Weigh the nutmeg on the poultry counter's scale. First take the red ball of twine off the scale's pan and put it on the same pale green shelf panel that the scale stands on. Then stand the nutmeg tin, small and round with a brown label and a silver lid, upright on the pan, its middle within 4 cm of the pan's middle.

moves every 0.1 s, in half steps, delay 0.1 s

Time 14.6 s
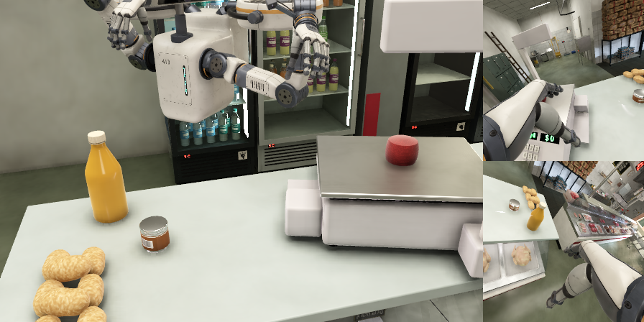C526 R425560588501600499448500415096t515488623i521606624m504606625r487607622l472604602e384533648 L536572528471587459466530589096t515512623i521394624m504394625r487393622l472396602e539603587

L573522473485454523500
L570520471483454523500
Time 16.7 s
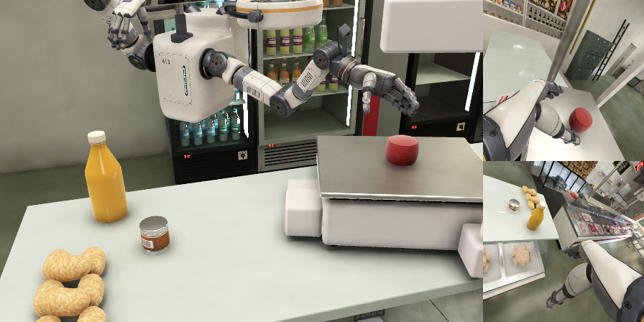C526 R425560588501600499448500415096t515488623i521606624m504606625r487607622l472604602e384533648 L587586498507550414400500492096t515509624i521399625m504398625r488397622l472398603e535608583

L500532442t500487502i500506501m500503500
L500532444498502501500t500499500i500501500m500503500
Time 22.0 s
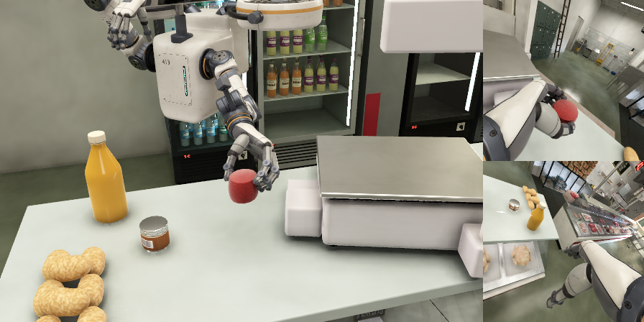C526 R425560588501600499448500415096t515488623i521606624m504606625r487607622l472604602e384533648 L500606453464550421409500541050t515486624i521422625m504419625r488420621l473413609e502610564

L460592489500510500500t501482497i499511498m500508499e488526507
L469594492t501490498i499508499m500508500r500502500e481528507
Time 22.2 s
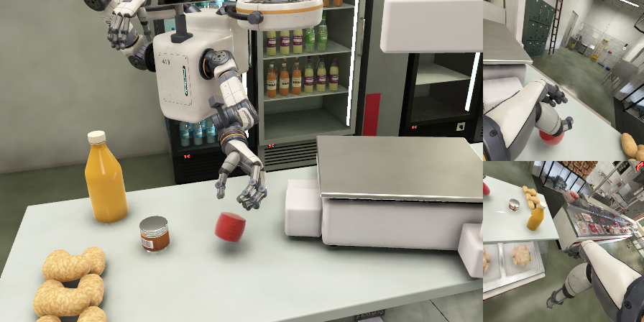C526 R425560588501600499448500415096t515488623i521606624m504606625r487607622l472604602e384533648 L494615451459550424412500547030t516472622i521431624m504423624r488422621l473413609e501613565

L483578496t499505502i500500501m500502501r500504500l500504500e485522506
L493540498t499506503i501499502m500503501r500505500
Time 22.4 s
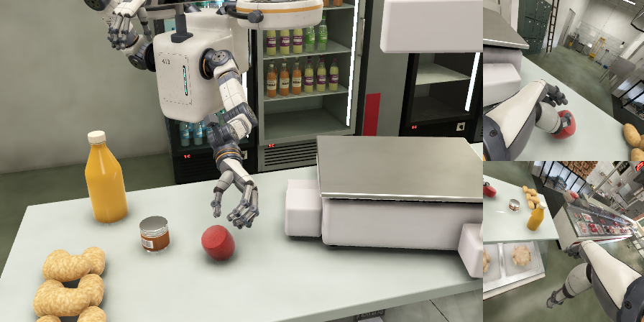C526 R425560588501600499448500415096t515488623i521606624m504606625r487607622l472604602e384533648 L491626450458550424413500549020t516466621i520435624m504427624r488423621l473413609e498616565

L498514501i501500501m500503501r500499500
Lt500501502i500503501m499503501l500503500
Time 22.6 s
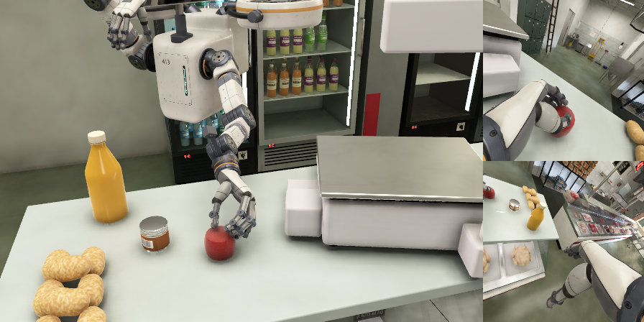C526 R425560588501600499448500415096t515488623i521606624m504606625r487607622l472604602e384533648 L490629450458549424413500549021t516468622i521435624m505428624r488425621l473415610e498617566

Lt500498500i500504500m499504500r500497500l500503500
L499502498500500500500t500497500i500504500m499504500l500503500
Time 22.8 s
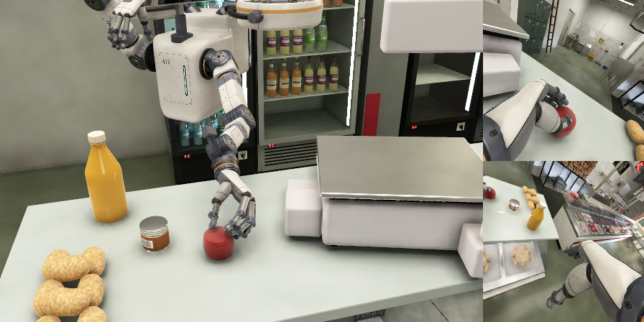C526 R425560588501600499448500415096t515488623i521606624m504606625r487607622l472604602e384533648 L490630450458549424413501549024t515472624i521436625m505431625r488424621l473417610e498617566

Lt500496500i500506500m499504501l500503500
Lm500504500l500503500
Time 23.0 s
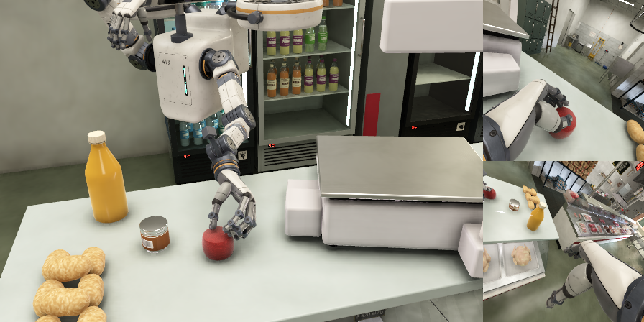C526 R425560588501600499448500415096t515488623i521606624m504606625r487607622l472604602e384533648 L490630450458549424413501549020t515470624i521438625m504432625r488423621l473420610e498617566

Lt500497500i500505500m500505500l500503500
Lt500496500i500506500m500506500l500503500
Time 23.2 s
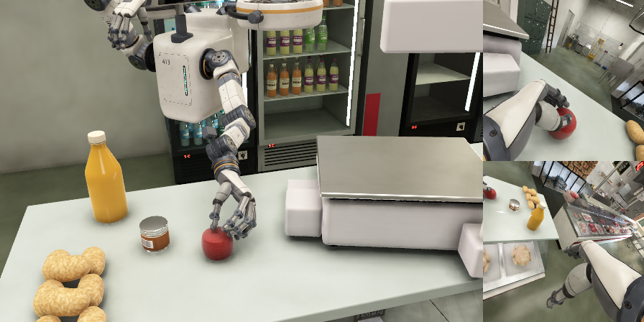C526 R425560588501600499448500415096t515488623i521606624m504606625r487607622l472604602e384533648 L490630450458549423413501549017t515469624i521441626m504433625r488423621l473421610e498617566

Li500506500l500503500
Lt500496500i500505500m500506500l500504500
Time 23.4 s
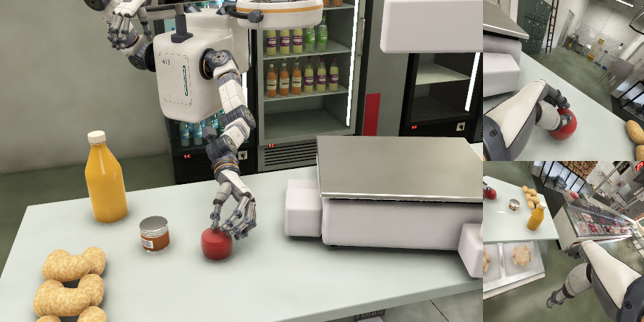C526 R425560588501600499448500415096t515488623i521606624m504606625r487607622l472604602e384533648 L490630450458549423413501549011t515466624i521444626m504436626r488423621l473423610e498617566

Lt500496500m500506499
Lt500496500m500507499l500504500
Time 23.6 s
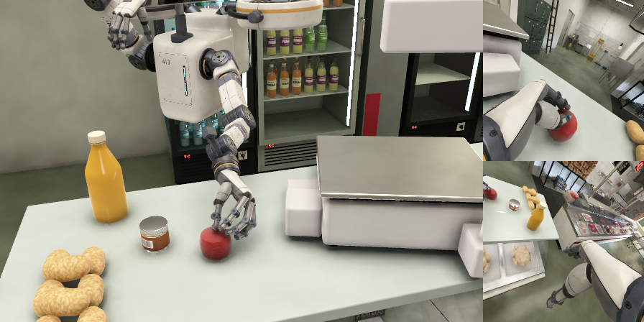C526 R425560588501600499448500415096t515488623i521606624m504606625r487607622l472604602e384533648 L490630450458549423413501549006t515464624i521448626m504438626r488423621l472425610e498617566

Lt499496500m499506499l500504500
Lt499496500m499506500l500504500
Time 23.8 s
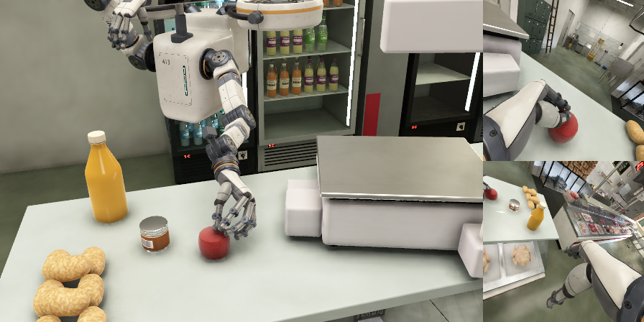C526 R425560588501600499448500415096t515488623i521606624m504606625r487607622l472604602e384533648 L490630450458549423413501549002t516462625i521449626m505441626r488423621l472427610e498617566

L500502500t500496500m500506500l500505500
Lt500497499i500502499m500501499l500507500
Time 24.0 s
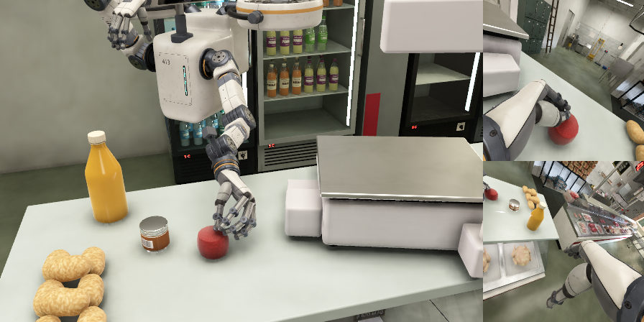C526 R425560588501600499448500415096t515488623i521606624m504606625r487607622l472604602e384533648 L490630450458549423413501549000t515460625i521449626m504444626r488423621l472430610e498617566

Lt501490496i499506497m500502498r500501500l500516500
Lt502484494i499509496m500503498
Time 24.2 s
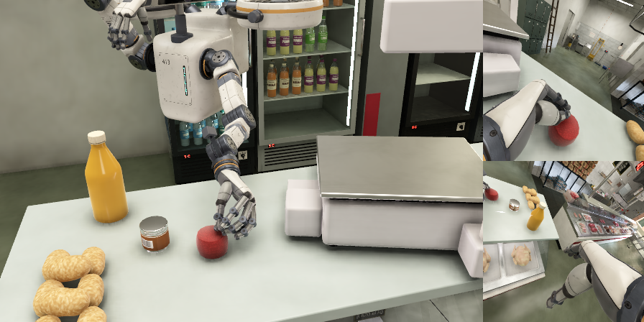C526 R425560588501600499448500415096t515488623i521606624m504606625r487607622l472604602e384533648 L490630450458549423413501549000t515459625i521448626m504446626r488423621l472432610e498617566

L501500502t501490497i499506498m500502500l500507500
L505490513504502499500t501508502i500490502m500487503r500492502l497489502
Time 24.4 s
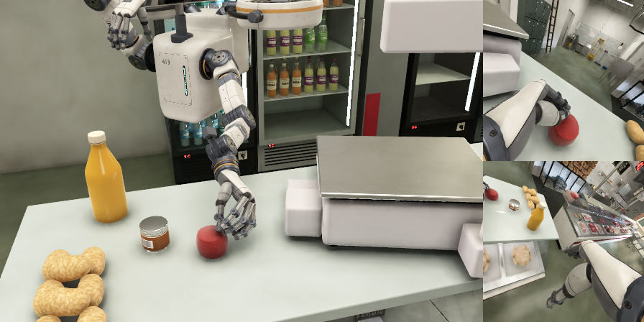C526 R425560588501600499448500415096t515488623i521606624m504606625r487607622l472604602e384533648 L490630450458549424413501549000t514456624i521448626m504446625r488424621l472444610e498617566

L507484525506502498500t500538504i502464503m500467504r500478502l497464499
L506484534506504498500t500554499i503449498m500455501r500474501l498456494
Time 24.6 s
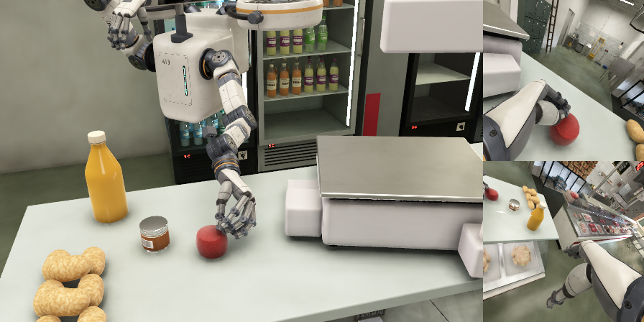C526 R425560588501600499448500415096t515488623i521606624m504606625r487607622l472604602e384533648 L490629451458550424413501549000t514456624i521447626m504445626r488423622l471443610e499618566

L502492540506504498500t501547497i499459497r500481498l502470494
L500498539506504498500i498479495m500479497r500488498l501483494
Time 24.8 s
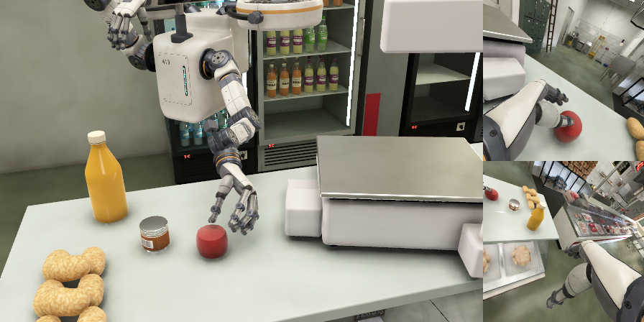C526 R425560588501600499448500415096t515488623i521606624m504606625r487607622l472604602e384533648 L490628455457552426414500550056t514487628i523416629m504417629r488405624l468414610e503620568

L496502534506504498500m500489497l503492496
L496502518t500503499
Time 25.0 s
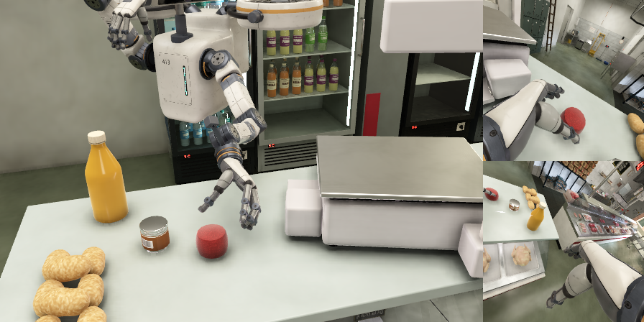C526 R425560588501600499448500415096t515488623i521606624m504606625r487607622l472604602e384533648 L490628459457554428414500551096t515510624i521398625m504400627r487396622l470401605e507622571

L500502504m500497499
hold
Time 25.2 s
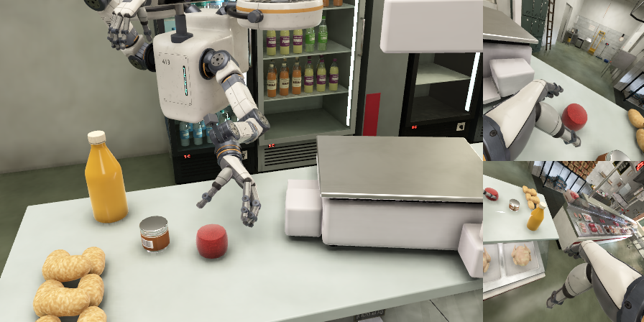C526 R425560588501600499448500415096t515488623i521606624m504606625r487607622l472604602e384533648 L490628462456555429415500552096t515512623i521395624m504395625r487393622l472397603e508623572

hold
hold
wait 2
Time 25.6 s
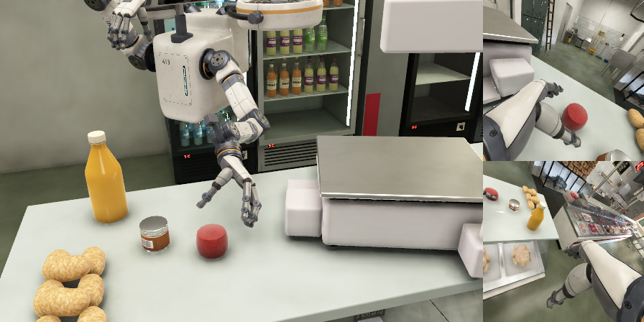C526 R425560588501600499448500415096t515488623i521606624m504606625r487607622l472604602e384533648 L490628462456555429415500552096t515512623i521395624m504394625r487393622l472396603e509623572

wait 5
L492512484t500492501i500508501m500505500r500505500l500504502
L482526470
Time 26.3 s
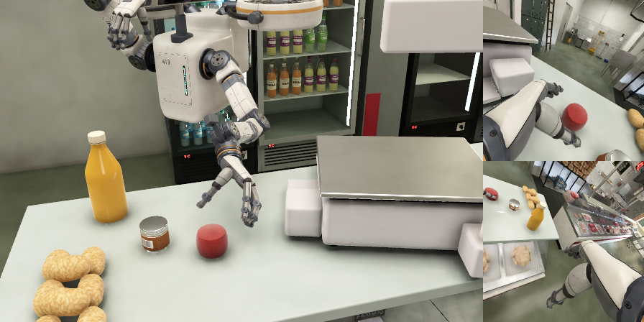C526 R425560588501600499448500415096t515488623i521606624m504606625r487607622l472604602e384533648 L490628461456555429415500552096t515512623i521395624m504394625r487393622l472396603e509623572

L475532462m500505500l500504502
L474532460t499497501m500501500r500505500
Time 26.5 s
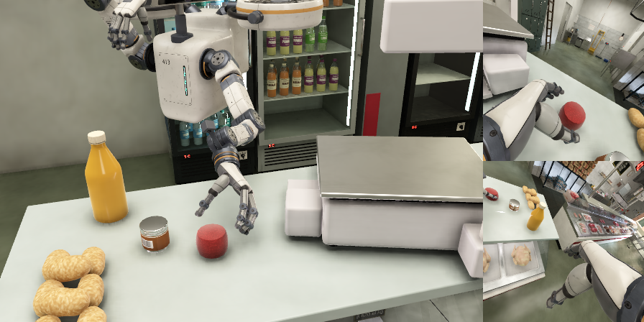C526 R425560588501600499448500415096t515488623i521606624m504606625r487607622l472604602e384533648 L488632458456555429415500552090t516505624i521402625m504398625r488398622l473402606e505622570

L477526468500500500500t499500500m500503500
L486516480m500503500
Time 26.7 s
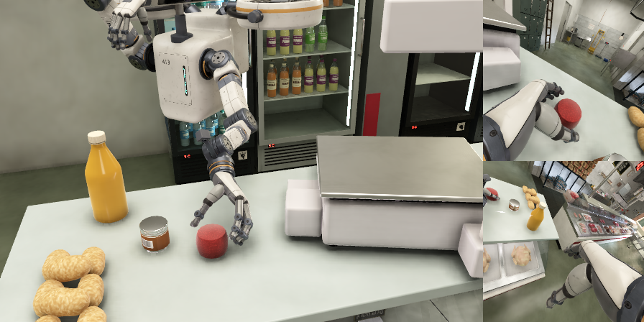C526 R425560588501600499448500415096t515488623i521606624m504606625r487607622l472604602e384533648 L485635453456555429415499553088t515504624i521403625m504399625r488400622l473404606e499621567

L494508489
hold
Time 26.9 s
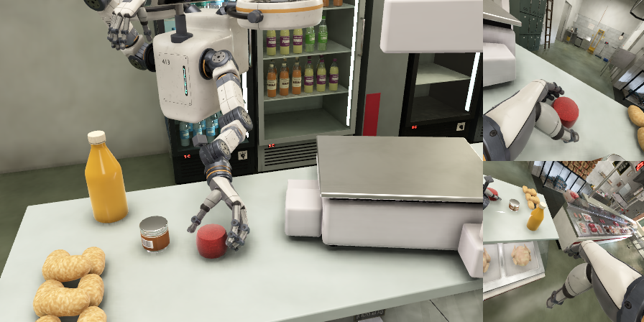C526 R425560588501600499448500415096t515488623i521606624m504606625r487607622l472604602e384533648 L484636451456555429415499553087t515504624i521403625m504401625r488402622l473404606e495619566

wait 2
Lt500493500i500506500m500505500r500504500l500505502
hold
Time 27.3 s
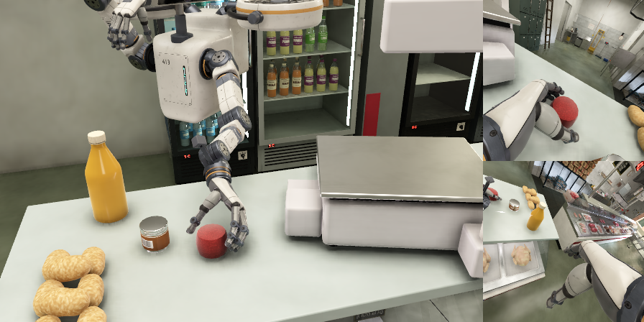C526 R425560588501600499448500415096t515488623i521606624m504606625r487607622l472604602e384533648 L483637451456555429415500552087t515505624i521403625m504402625r488402622l473404606e495618565

Li500506500m500505500r500504500l500505502
Lt500494500i500506500m500505500r500504500l500506501
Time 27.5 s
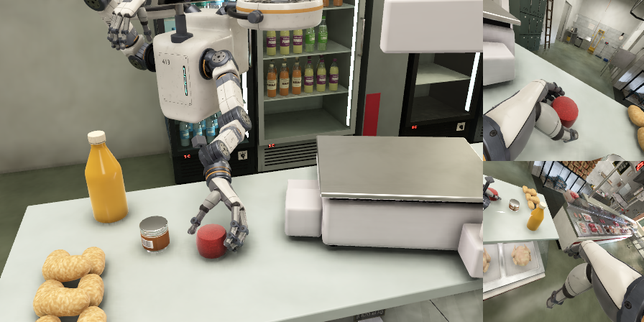C526 R425560588501600499448500415096t515488623i521606624m504606625r487607622l472604602e384533648 L483637451456555429415500552078t515499624i521407625m504406625r488405622l473409608e495618565

Lt500494500i500506500m500505500r500504500l499504500
Lt500494500i500506500m500505500r500504500l499503500
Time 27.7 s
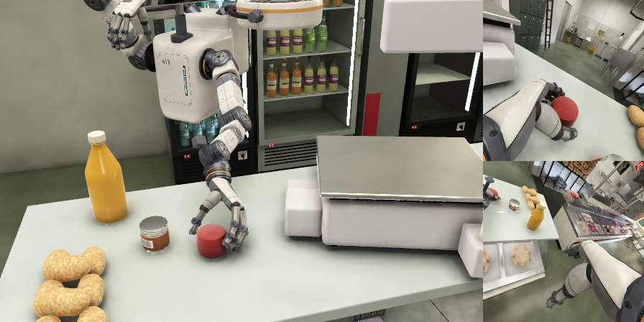C526 R425560588501600499448500415096t515488623i521606624m504606625r487607622l472604602e384533648 L483637451456555429415500552073t515497624i521410625m504408625r488407622l473412609e495618565

Lt500495500i500506500m500505500r500504500l499499499
Lt500495500i500505500m500505500r500504500l499497498
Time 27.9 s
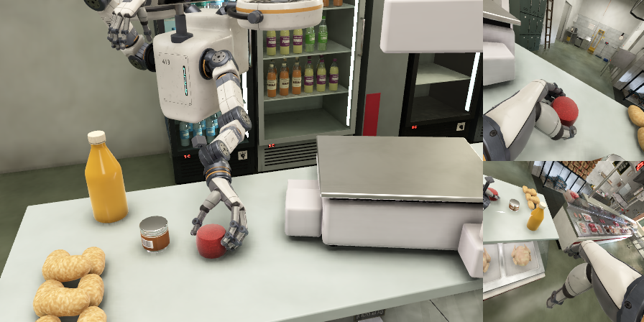C526 R425560588501600499448500415096t515488623i521606624m504606625r487607622l472604602e384533648 L484637451456555429415500552065t515493624i521414625m504411625r488409622l473417611e495618565

Lt500499500i500501500m500501500r500504500l499496498
Lt501492500i500503500m500501500r500508500l499500498
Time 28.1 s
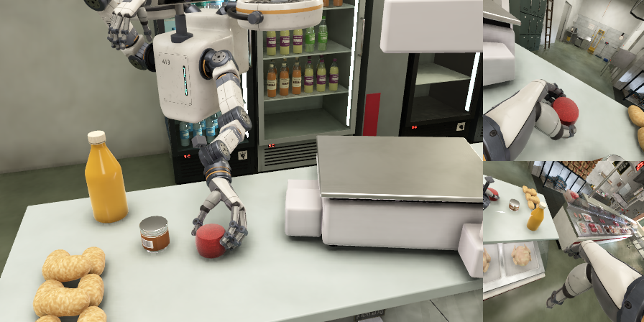C526 R425560588501600499448500415096t515488623i521606624m504606625r487607622l472604602e384533648 L484637451456555429415500552062t515492624i521417625m504413625r488412622l473418611e495618565

Lt501484499i500507500m500503500
Lt501478498i500510500m500505500
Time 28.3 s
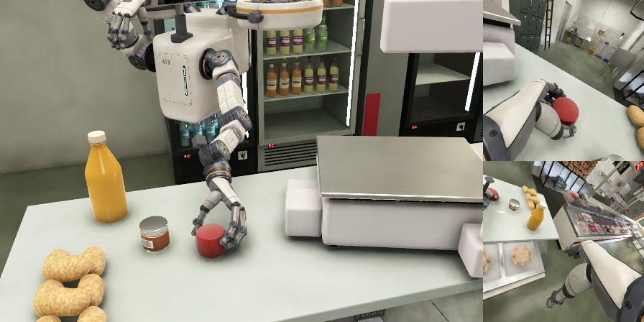C526 R425560588501600499448500415096t515488623i521606624m504606625r487607622l472604602e384533648 L484637451456555429415500552061t515491624i521417625m504413625r488416622l473418611e495618565

L500490500i500510499l500499499
L504476500t500479497i500512499m500507499l500501500
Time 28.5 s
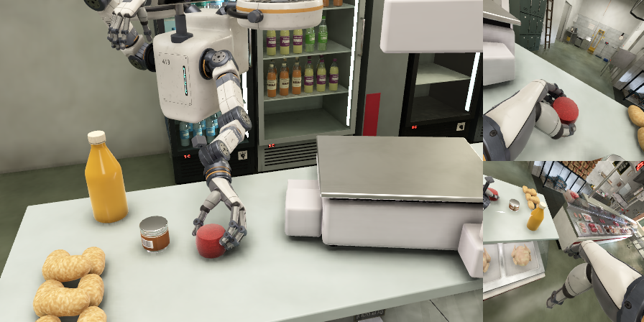C526 R425560588501600499448500415096t515488623i521606624m504606625r487607622l472604602e384533648 L483637451456555429415500552058t515488624i521417626m504414625r488417622l472418609e495618565

L510466498i499513499m500508499
L516466498r500503499
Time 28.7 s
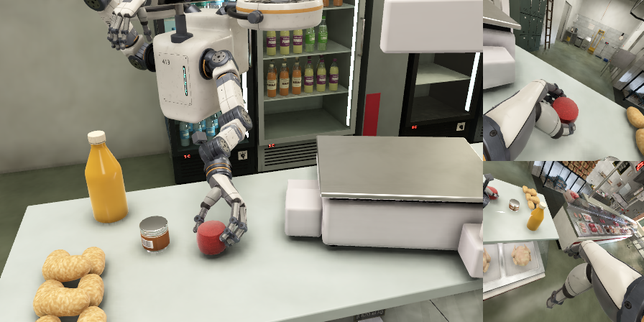C526 R425560588501600499448500415096t515488623i521606624m504606625r487607622l472604602e384533648 L484633451456555429415500552056t515487624i521418625m504414625r488417622l472419609e495618565

L515472499r500504499
hold
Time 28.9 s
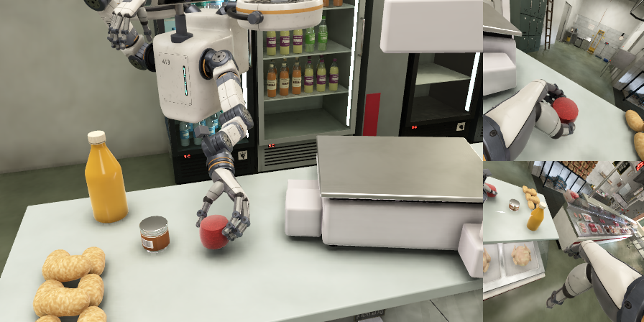C526 R425560588501600499448500415096t515488623i521606624m504606625r487607622l472604602e384533648 L486631451456555429415500552054t515487624i521419625m504415625r488418622l472419609e496616565

L502498499
hold
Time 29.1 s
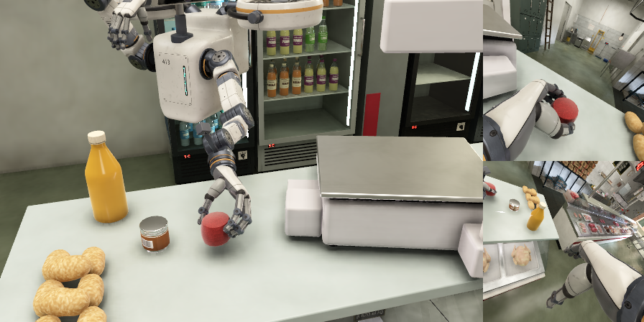C526 R425560588501600499448500415096t515488623i521606624m504606625r487607622l472604602e384533648 L486629451456555429415499552053t515486624i520420626m504416625r488419621l472419609e497616565

hold
L509508496
L519518493500498500500
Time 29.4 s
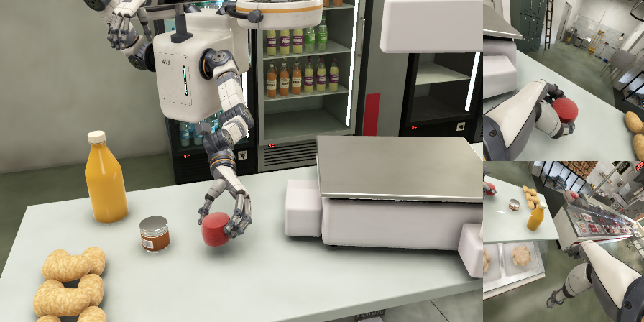C526 R425560588501600499448500415096t515488623i521606624m504606625r487607622l472604602e384533648 L486629451456555429415499552052t515486624i520420626m504417625r488419621l472419609e497616565

L516526496500496500500
L504530499500496500500
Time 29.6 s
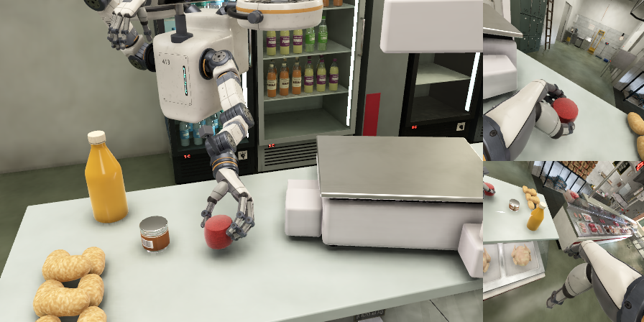C526 R425560588501600499448500415096t515488623i521606624m504606625r487607622l472604602e384533648 L489631450456555429415499552052t515485624i520420626m504417625r488419621l472419609e496615564

L500528500500496500500
L500520500
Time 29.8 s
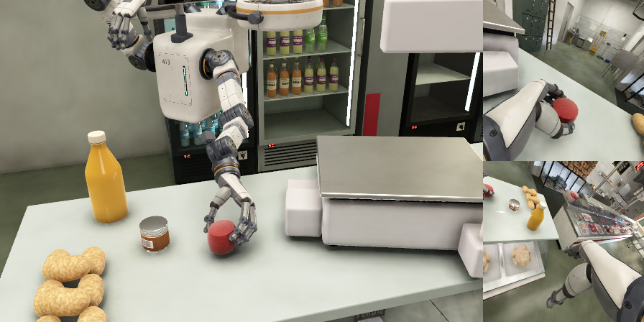C526 R425560588501600499448500415096t515488623i521606624m504606625r487607622l472604602e384533648 L489634450457555428414499551052t515485624i520420626m504417625r488419621l472419609e496616565

L501512502
hold
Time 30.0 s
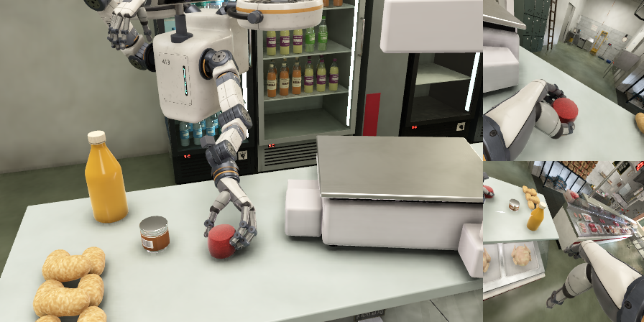C526 R425560588501600499448500415096t515488623i521606624m504606625r487607622l472604602e384533648 L489637450458555428413499550052t515485624i520420626m504417625r488419621l472419609e495616565

L500504500
hold
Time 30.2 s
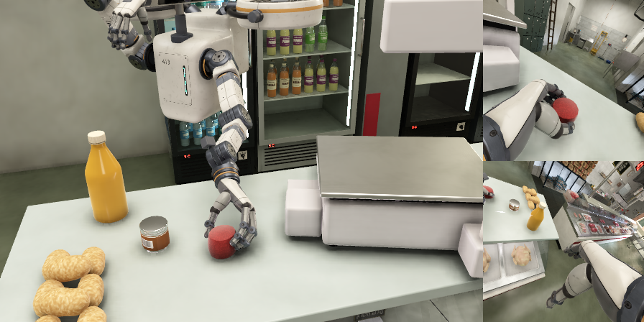C526 R425560588501600499448500415096t515488623i521606624m504606625r487607622l472604602e384533648 L489637450458555428413500550052t515485624i520420626m504417625r488419621l472419609e495617565

Lt500487498i500507499m500503499
Lt500496500i500502500m500501500r500501500
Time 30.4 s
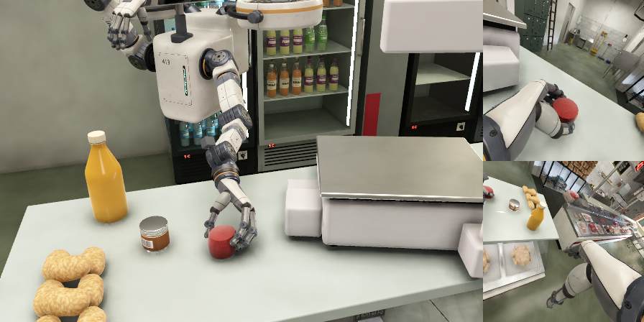C526 R425560588501600499448500415096t515488623i521606624m504606625r487607622l472604602e384533648 L489637450458555427413500550052t515485624i520420626m504417625r488419621l472419609e495617565

Lt500501500i500499500m500499500r500499500l500499500
Lt500503500i500497500m500497500r500496500l500496500
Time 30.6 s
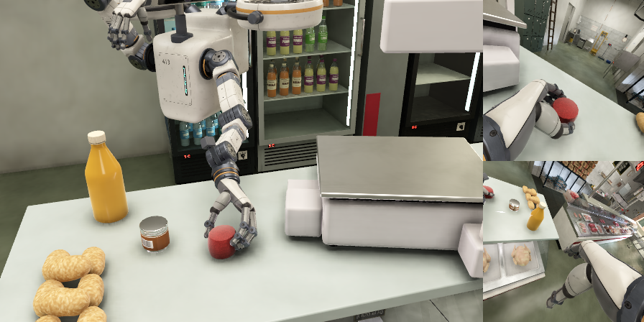C526 R425560588501600499448500415096t515488623i521606624m504606625r487607622l472604602e384533648 L489637450458555428413500550053t515486624i521420625m504416625r488419621l472419609e495617565

Lt500505500i500495500m500495500r500494500l500495500
Lt500509500i500491500m500491500r500493500l500492499
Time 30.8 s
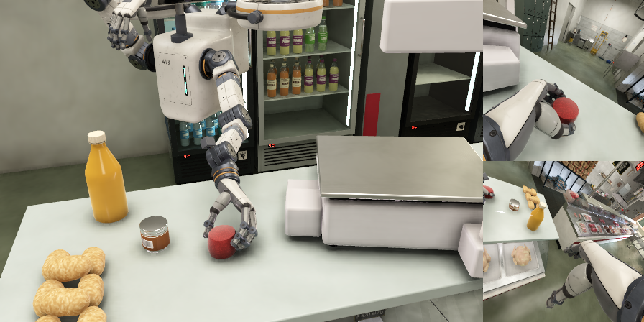C526 R425560588501600499448500415096t515488623i521606624m504606625r487607622l472604602e384533648 L489637450458555428413500550056t515488624i521418625m504415625r488418621l472418609e495617565

Lt500509500i500493500m500495500
Lt500505500i500497500m501500500
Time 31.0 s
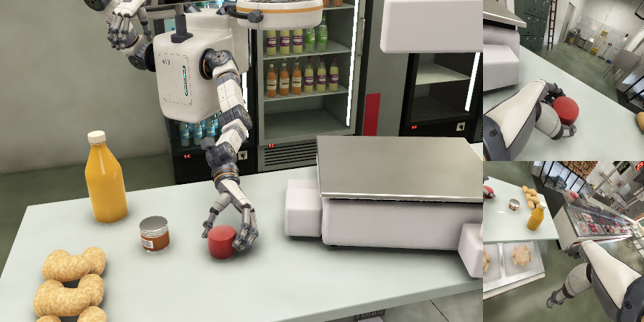C526 R425560588501600499448500415096t515488623i521606624m504606625r487607622l472604602e384533648 L489637450458555428413499550067t515493624i521412626m504409625r488412621l472412609e495617565

Lt500501500m500503500l500498500
Lt500499500
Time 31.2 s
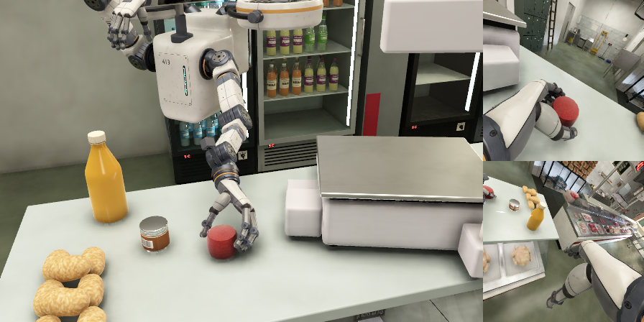C526 R425560588501600499448500415096t515488623i521606624m504606625r487607622l472604602e384533648 L489637450458555428413499550071t515497624i521411626m504410625r488411621l472410608e495617565

hold
L500500500
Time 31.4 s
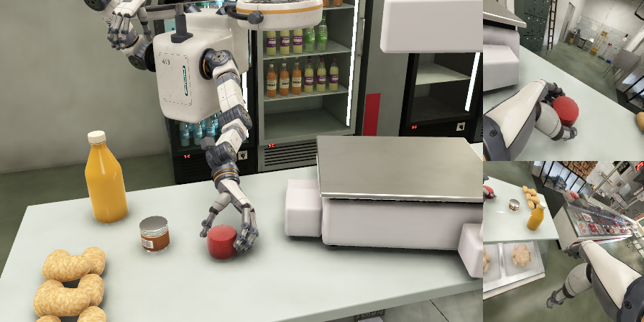C526 R425560588501600499448500415096t515488623i521606624m504606625r487607622l472604602e384533648 L489637450458555428413499550070t515496624i521411626m504411625r488411621l472409609e495617565

hold
L501500502t500505500i500494500m500494500r500494500l500495498
L509490512t500517499i500484499m500482500r500486500l501491496
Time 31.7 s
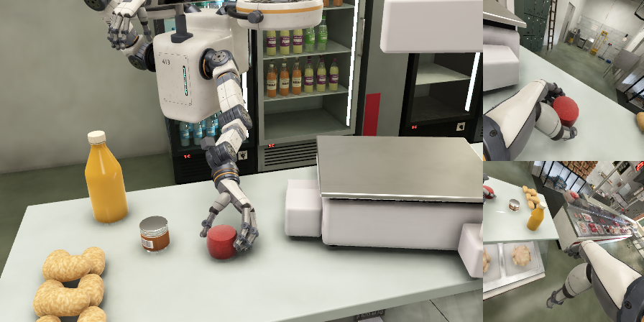C526 R425560588501600499448500415096t515488623i521606624m504606625r487607622l472604602e384533648 L489637450458555428413499550070t515496624i521411626m504411625r488411621l472409609e495617565

L516478526l501491496e544522520
L516466548i500490499r500492500l500491496e563530532
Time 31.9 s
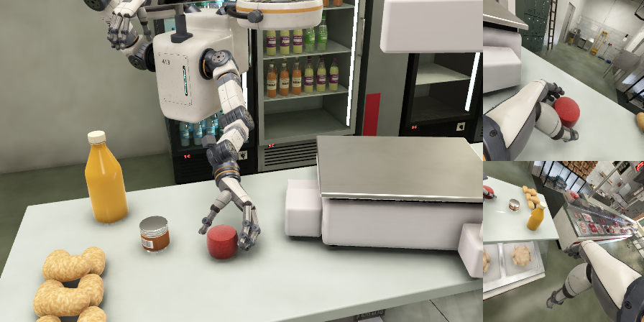C526 R425560588501600499448500415096t515488623i521606624m504606625r487607622l472604602e384533648 L490636451458555428413499550083t515502624i521404626m504404626r487405622l472405607e497618566

L509458563499502503500r500494500l499494497e570530540
L489456573497508503500
